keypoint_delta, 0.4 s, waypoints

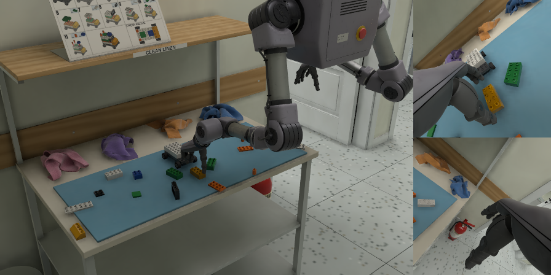R 437 697 1920, 1 100 0, -60 0 80, 96, tips 15 -12 123, 26 105 124, 5 106 125, -16 106 122, -40 102 103. L -51 879 1531, 0 100 0, 59 0 -81, 83, tips 15 2 124, 25 -96 125, 5 -96 125, -11 -40 66, -27 -37 59. Base. Camera 935, -1 44 90, 100 1 0

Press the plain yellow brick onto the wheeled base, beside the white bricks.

R500500500 L506525504502500497497500504t500500500i500500500m500500500r500500500l500500500 B500500500
